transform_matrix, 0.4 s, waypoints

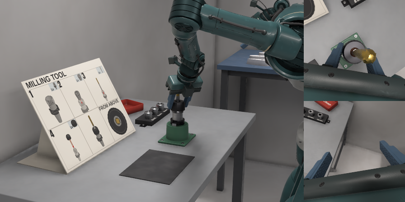R 334 -478 293, 74 3 -67, 34 -88 34, 110. L 450 22 131, 35 -37 -86, -73 -68 0, 49. Base. Camera -41 1545 599, 35 -90 -28, -93 -36 0
right matrix: 0.574 0.344 0.743 0.334 0.480 -0.877 0.035 -0.478 0.664 0.336 -0.668 0.293; gripper: 0.110
left matrix: 0.586 -0.733 0.345 0.450 -0.635 -0.680 -0.367 0.022 0.504 -0.004 -0.864 0.131; gripper: 0.049
base: 0.000 0.000 0.000

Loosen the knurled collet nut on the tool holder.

right matrix: 0.574 0.344 0.743 0.334 0.480 -0.877 0.035 -0.478 0.663 0.337 -0.668 0.293
left matrix: 0.857 -0.082 0.508 0.450 -0.075 -0.997 -0.035 0.022 0.510 -0.008 -0.860 0.131; gripper: 0.038
